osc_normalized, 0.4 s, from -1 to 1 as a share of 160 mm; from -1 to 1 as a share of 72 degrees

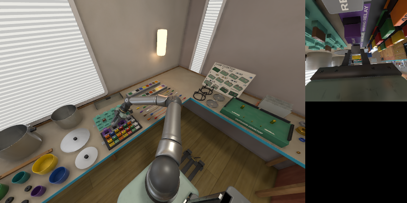R 573 24 72, 1 76 -65, -100 1 0, 26. Base. Camera -4 97 772, 56 -47 -68, -65 -76 0

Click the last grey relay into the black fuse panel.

[0.000, 0.005, -0.045, 0.000, 0.000, 0.000, 0.99, 0.000, 0.000, 0.000]
